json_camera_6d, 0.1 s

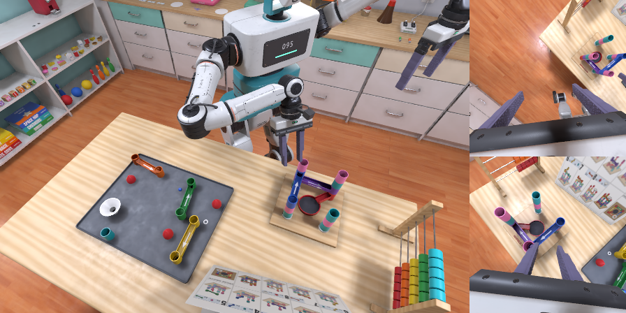R 201 12 850, 14 85 50, -95 26 -19, 47. L 577 -250 772, 2 62 78, -86 40 -30, 128. Base. Camera 899, -2 -62 -78
{"right": {"position": [0.201, 0.012, 0.850], "rotation": [0.289, 0.449, -0.845, -0.948, 0.260, -0.185], "gripper": 0.047}, "left": {"position": [0.577, -0.250, 0.772], "rotation": [0.503, 0.671, -0.544, -0.864, 0.402, -0.302], "gripper": 0.128}, "base": [0.000, 0.000, 0.000]}

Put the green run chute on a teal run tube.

{"right": {"position": [0.151, 0.028, 0.851], "rotation": [0.240, 0.515, -0.823, -0.965, 0.216, -0.147], "gripper": 0.040}, "left": {"position": [0.576, -0.250, 0.772], "rotation": [0.503, 0.672, -0.544, -0.864, 0.403, -0.302], "gripper": 0.128}, "base": [0.000, 0.000, 0.000]}
